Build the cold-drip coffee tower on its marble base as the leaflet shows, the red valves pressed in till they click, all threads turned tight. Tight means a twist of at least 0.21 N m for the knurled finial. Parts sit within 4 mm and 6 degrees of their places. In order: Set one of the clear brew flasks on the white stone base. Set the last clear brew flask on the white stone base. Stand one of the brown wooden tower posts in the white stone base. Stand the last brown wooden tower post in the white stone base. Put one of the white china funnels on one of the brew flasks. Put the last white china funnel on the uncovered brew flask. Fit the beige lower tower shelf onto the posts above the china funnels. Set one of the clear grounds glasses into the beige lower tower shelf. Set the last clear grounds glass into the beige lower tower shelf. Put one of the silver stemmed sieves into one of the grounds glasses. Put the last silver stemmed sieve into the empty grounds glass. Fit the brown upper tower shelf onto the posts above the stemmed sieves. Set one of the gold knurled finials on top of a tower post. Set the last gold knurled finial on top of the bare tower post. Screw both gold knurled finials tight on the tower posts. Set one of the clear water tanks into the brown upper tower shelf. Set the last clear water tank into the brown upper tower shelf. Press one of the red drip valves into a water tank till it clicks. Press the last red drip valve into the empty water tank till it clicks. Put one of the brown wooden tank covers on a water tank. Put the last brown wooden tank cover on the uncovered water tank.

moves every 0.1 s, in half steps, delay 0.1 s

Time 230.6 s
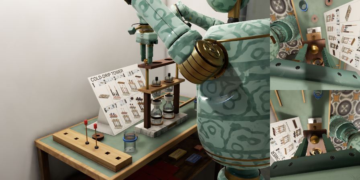C516 R553555599500600500588500453046e618528615 L512555552500600500447500585046e500484482

hold
R500500500500500500460 L501500498500500500460
R500498500500500500460 L501500498500500500460
R501498498500500500466 L501500498500502500460
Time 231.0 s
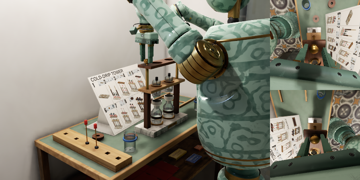C516 R553555599500600500590500457027e618529615 L512555552500600500443500582029e501483482

L501500498500502500490
R501498498500508500500 L501500498500508500490
R500498500500546500500 L501500498499546502490
R500498500500588500500 L501500498499588502500
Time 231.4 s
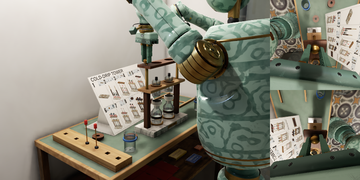C516 R553555599500600500584500445027e618528615 L512555552500600500455500589027e499484482

R501500498500610500500 L498500499499608502500
R501500498500614500500 L498500499499612502500
R501500498498612499500 L500502500501612503500
R502500501498612499500 L501502498501614503500
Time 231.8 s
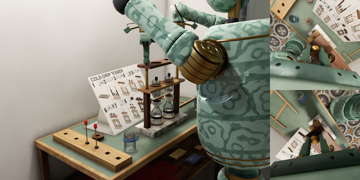C516 R553555599500600500517500402027e621521614 L512555552500600500534500594027e491493483

R501500498498612499500 L501502498499612502500
R501500498500614500500 L500502500499612502500
R501500498500614500500 L500502500499614502500
R501500498498612499500 L501502498499614502500
